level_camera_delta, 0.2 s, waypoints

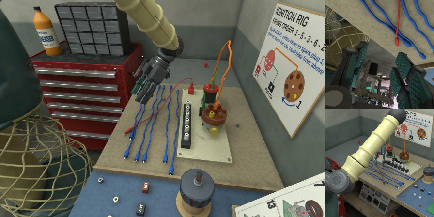R -98 383 588, -57 79 -23, 38 0 -92, 50. Base. Camera 520, -1 61 79, 100 1 0

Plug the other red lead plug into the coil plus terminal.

R490505486494484510500 B500500500
